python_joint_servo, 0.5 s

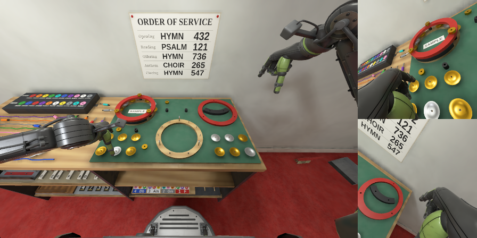R joints 83 56 -42 98 -112 102 -150, 512 -331 294, 0 0 -100, 100 0 0, 72, tips 15 -12 123, 15 106 124, 6 44 74, -10 40 66, -21 39 60. L joints 87 74 -92 141 47 -88 92, 386 284 89, 2 1 -100, -92 -39 -2, 72, tips 15 12 123, 15 -106 124, 6 -44 74, -10 -40 66, -22 -39 60. Torso joints 345. Base. Head 0 46. Camera 102 0 515, 70 0 -72, 0 -100 0
right.servo_j([1.445, 0.972, -0.734, 1.710, -1.956, 1.772, -2.619])
right.gripper.move(0.072)
right.move_thumb(0.015, -0.012, 0.123)
right.move_index(0.015, 0.106, 0.124)
right.move_middle(0.006, 0.044, 0.074)
right.move_ring(-0.010, 0.040, 0.066)
right.move_little(-0.021, 0.039, 0.060)
left.servo_j([1.514, 1.286, -1.602, 2.461, 0.824, -1.542, 1.603])
left.gripper.move(0.072)
left.move_thumb(0.015, 0.012, 0.123)
left.move_index(0.015, -0.106, 0.124)
left.move_middle(0.006, -0.044, 0.074)
left.move_ring(-0.010, -0.040, 0.066)
left.move_little(-0.022, -0.039, 0.060)
torso.move(0.345)
base.move(0.000, 0.000, 0.000)
head.move(0.001, 0.799)

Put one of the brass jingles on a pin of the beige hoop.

right.move_middle(0.006, 0.043, 0.074)
right.move_ring(-0.010, 0.040, 0.067)
right.move_little(-0.022, 0.039, 0.060)
left.servo_j([1.510, 1.287, -1.599, 2.464, 0.852, -1.575, 1.633])
left.move_middle(0.006, -0.043, 0.074)
left.move_little(-0.021, -0.039, 0.060)
